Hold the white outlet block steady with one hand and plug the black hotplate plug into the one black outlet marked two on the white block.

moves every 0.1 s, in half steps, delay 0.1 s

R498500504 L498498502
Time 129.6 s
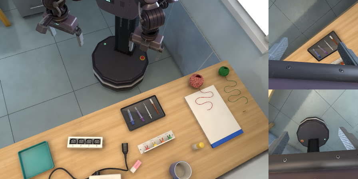C567 R445668370500600500406500535110e439612447 L525679365500600500594500466110e578612419

L500498502
L508498496496500500500
L523498483490500503500
L538498468484502503500
L552496457480504505500
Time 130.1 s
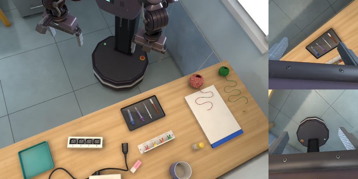C567 R445668370500600500406500535110e439612447 L529679360498600493594499465110e582614421

L563498448476502505500e545520519
L573500440470502506500e553528523
L578504435466504504500e561540523
L582512433464504504500e567552520
L580520433462504504500e569564520
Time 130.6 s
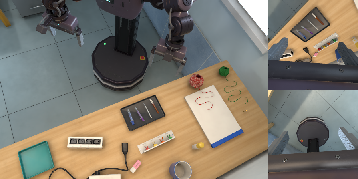C567 R445668370500600500406500535110e439612447 L550681343492594466593494463110e599624427

L572528434460504504500e567574516
L558536433460504502500e561584509
L540540434460506500500e552592499
L516542437462506500500e543600490
L491542442462504500500e533604480
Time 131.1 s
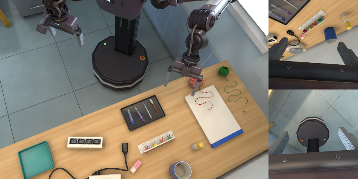C567 R445668370500600500406500535110e439612447 L564691324487576436591483462110e615648429

L467538448462504498500e521602473
L445530455464506498500e506596460
L426520462468506498500e495592454
L412510471470506498500e483584447
L407502481472504496500e477572445
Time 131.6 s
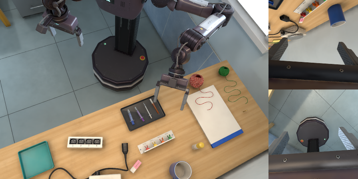C567 R445668370500600500406500535110e439612446 L548699311484552416588470464110e616674418

L405490491474504495500e469560448
L408482499476504495500e465546450
L416484507480504497500e466534458
L426480510484504497500e468526462
L439482513488502497500e472520466
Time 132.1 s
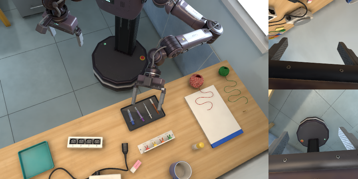C567 R445668370500600500406500535110e439612447 L524696310483535408586459469110e607686406

L453484513490502497500e477514475
L469488510494502498500e485508483
L484492507496500500500
L496496504498500500500
L498498502
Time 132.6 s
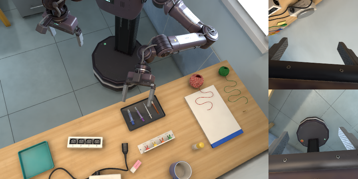C567 R445668370500600500406500535110e439612446 L517693312483530406585456471110e604687402

hold
hold
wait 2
L498496506
hold
hold
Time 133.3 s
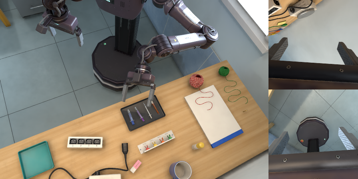C567 R445668370500600500406500535110e439612446 L517693312483530406585456470110e604688402

L498496504
hold
L498496502500500500462
L494502498502502496500
L488508493506502492500
L477516483509504483500
L467524476515508475500
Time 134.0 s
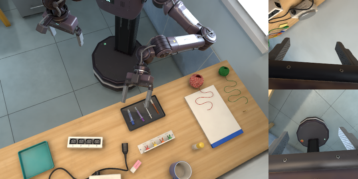C567 R445668370500600500406500535110e439612446 L514695310483535408581452467086e599690397

L460528470519510473500
L458530468519512473500
L458530470518514471500
L458530470520514471500
L458530468521516473500
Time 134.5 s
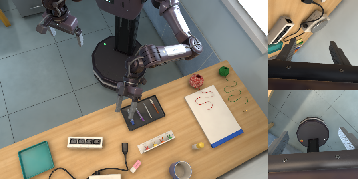C567 R445668370500600500406500534110e439612447 L503704300485556418561440448072e580692384

L456530468519518473500
L458528470519518475500
L458528470519518477500
L460530470519518477500
L458530470521520477500
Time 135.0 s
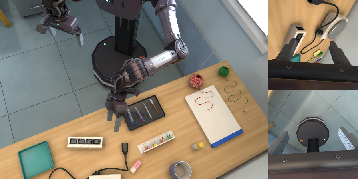C567 R445668370500600500406500535110e439612447 L492714290487573433535441428072e560686376

L458528470521522479500
L460526472519522479500
L469520478513518483500
L479512485510512491500
L485508489508508494500
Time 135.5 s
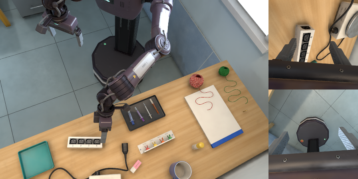C567 R445668370500600500406500535110e439612447 L482721283490585449511450414072e537675375

L485504487506508494500
L483506491504508494500e417462525
L479506491502510494500e443484517
L486508495504508494500e480512507
L502516508510504495500e500520498
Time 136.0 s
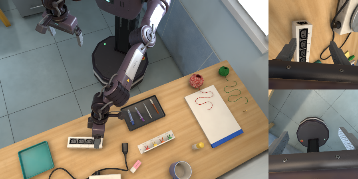C567 R444668370500600500406500535110e439612447 L477723279491588454501454411072e522669379

L506506508504500498500
hold
hold
L502498506500500500500
L502498506
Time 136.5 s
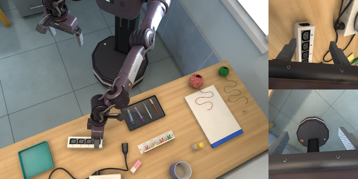C567 R445668370500600500406500535110e439611447 L478724279492590456500456410072e522671379

L502500508
L502506508e504516498
L502518506e506526498
L504536504500500502500e508536498
L502548502e506542500
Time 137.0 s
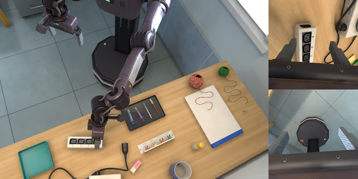C567 R445668370500600500406500535110e439612447 L478729279491590457500456410072e524676378

L504554502500500502500e506546502
L504550502e504542502
L502538504498500502500
L500522506
L502506506
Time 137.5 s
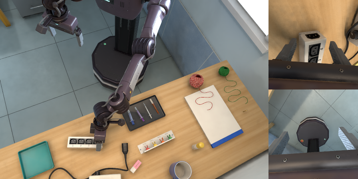C567 R445668370500600500406500535110e439612447 L478741278490589456501456410072e526686378

hold
L500498506
hold
hold
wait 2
L503496510
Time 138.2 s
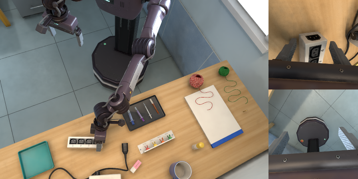C567 R445668370500600500406500535110e439612447 L478741278490589456501456410072e526686378

L503496512
hold
hold
hold
L500498504500500500497
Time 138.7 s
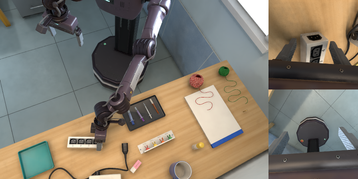C567 R445668370500600500406500535110e439612447 L479741278490589456501456410072e527687378

L500500504
hold
hold
L502498506500500500497
hold
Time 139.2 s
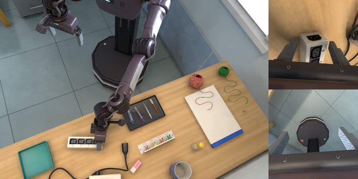C567 R445668370500600500406500535110e439612447 L479742278490590457501456410066e526686378

L500496506500500500497
hold
L500498508500500500497
hold
L502498506500500500497
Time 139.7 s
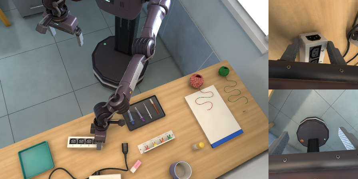C567 R445668370500600500406500535110e439612447 L478741278490590457501457410060e526686378

L502498506
hold
L502500508500506500500
L505500510500512500497
L507500510500520498500
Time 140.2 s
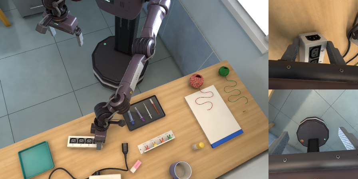C567 R445668370500600500406500535110e439612447 L479741278488590458497457410058e527686378

L509500512502528498500e506494498
L511502511502532498500e510500497
L511502509502532500500e510502497
L509502512502532500500e508500498
L509502514500534500500e510500497
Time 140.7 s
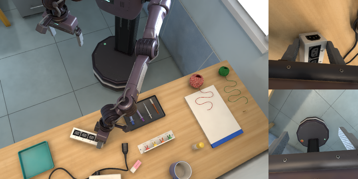C567 R445668370500600500406500535110e439612447 L481741280477591464471459414058e530686377

L509502512498534500500e510498497
L511502511498532500500e508494498
L511502511500532500500e508494498
L509502512498532502500e506496498
L507502512498530502500e506502500
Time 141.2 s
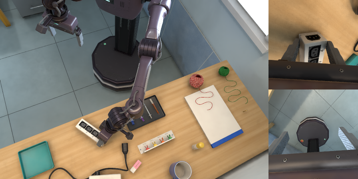C567 R445668370500600500406500535110e440612447 L482741281467590472446458428058e532685376

L509502510498524502500e506502500
L505502510498518502500e504502500
L505504510498510500500
L502504508
hold
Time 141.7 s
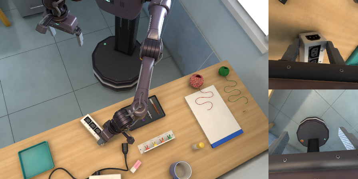C567 R445668370500600500406500535110e439612447 L483741282462589476437456437057e534685376

L502504506500500500500
hold
hold
L502504506500500500515
hold
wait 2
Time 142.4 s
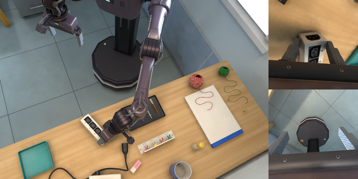C567 R445668370500600500406500535110e439612447 L484741282462589476436456437061e534685376

L500498506
hold
hold
hold
hold
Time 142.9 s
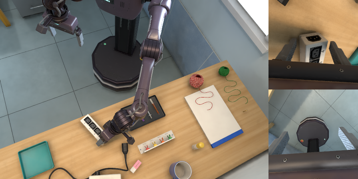C567 R445668370500600500406500534110e439612447 L484742282462589476436456437072e534686376

L500482506e498504502
L500466506e496506502
L504452506496502496500
L510446503494506492500
L520458499489512485500
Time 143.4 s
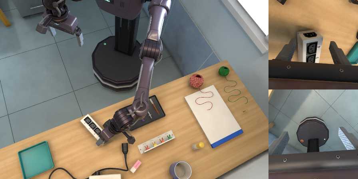C567 R445668370500600500406500535110e439612447 L485734281463590475435456438072e534686376

L528476496485516481500
L534488492483518477500
L535494490483518475500
L536496492483518475500
L536496492482520473500
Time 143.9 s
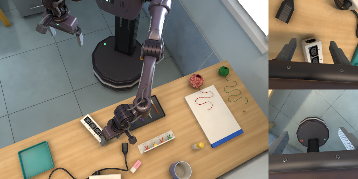C567 R445668370500600500406500535110e439612447 L493729278477591466418463456072e536687376

L536498492484520473500
L536502492486518473500
L535504490486518473500
L535504490488518471500
L532504492490518472500
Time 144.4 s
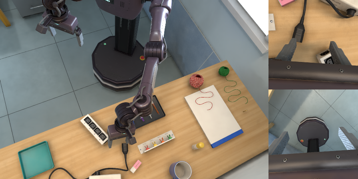C567 R445668370500600500406500535110e439612447 L503730274494590456404483476072e540689376

L530504492491516474500
L524502497493512480500
L514500499495508488500
L506500502498504494500
hold
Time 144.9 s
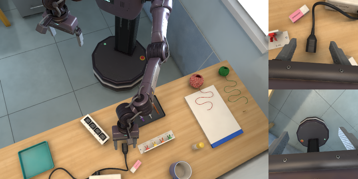C567 R445668370500600500406500535110e439612447 L510732272505587451401500489072e543690376

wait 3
L498496504
hold
L498498504
L498498504
hold
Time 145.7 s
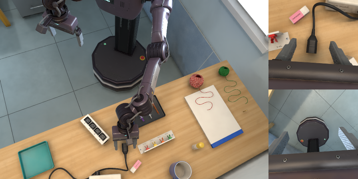C567 R445668370500600500406500535110e439612447 L509732271505587451401500489072e542690376

hold
L500506504500500500497
L500514504
L502528504
L502538502498502500500
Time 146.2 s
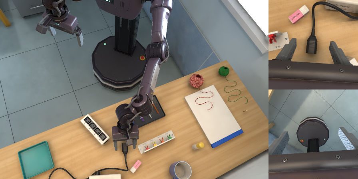C567 R445668370500600500406500535110e439612447 L509734271505587451401500489071e542691376

L502542502498504500497
L502540502498502498500
L500530502498500500497
L498518504498502500500
L500506504498502500497
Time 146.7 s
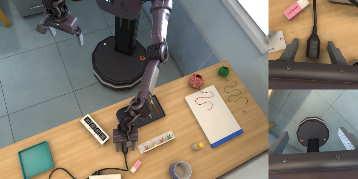C567 R445668370500600500406500535110e439612447 L510745271505586450400500490063e543695377

hold
L500496504500500500497
hold
L498496506500500500497
hold
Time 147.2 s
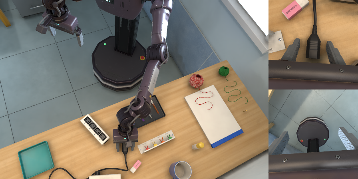C567 R445668370500600500406500535110e439612447 L510746270505586449400500491054e544695377

L500498504500500500497
hold
L500496504500500500497
hold
L498496506500500500497
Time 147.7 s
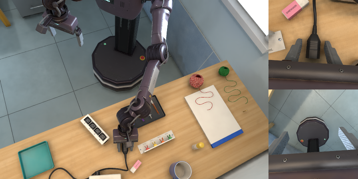C567 R445668370500600500406500535110e439612447 L510746270504586450400500491048e543695377

hold
L498498506500500500497
hold
L500498504498500500497
hold
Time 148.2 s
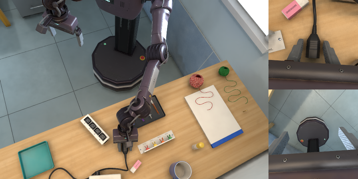C567 R445668370500600500406500535110e439612447 L510746271504586450400500491039e544695377

L500496504500500500497
hold
L500496506500500500497
L500498506
L500498504500500500497
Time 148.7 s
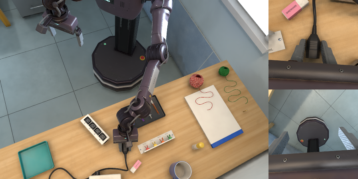C567 R445668370500600500406500535110e439612447 L510745271504586449400500491033e544695377

hold
L498498506500500500497
hold
hold
hold
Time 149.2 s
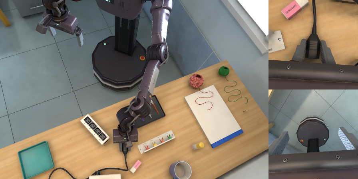C567 R445668370500600500406500535110e439612447 L510746271504586450400500491030e544695377

hold
L498488508500498500500
L497480516500494500500
L488476537502488500500
L477478559504480500500
L468484578504472502500e483544517
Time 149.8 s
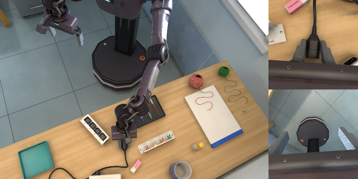C567 R445668370500600500406500535110e439612447 L507741278509587451402500482030e544699378

L463492590504468502500e471554524
L461498594504466500500e456556531
L463500592504466500500
L469504582504470500500
L476510565502474500500
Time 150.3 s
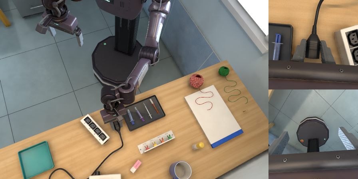C567 R445668370500600500406500535110e439612447 L498741300521588458411499454030e534715388

L484514543504484500500
L495518522508492504500
L501514510516496507500
L502508506523498513500
L500502506527498517500
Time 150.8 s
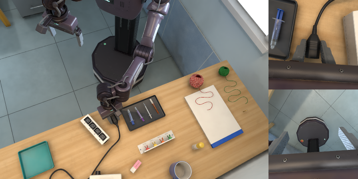C567 R445668370500600500406500534110e439612447 L496745306518594470415500447031e528716390

L500500506529498516508
L500500504529498518500
L500500506531498518500
L502500506531500518500
L500500506531500518500
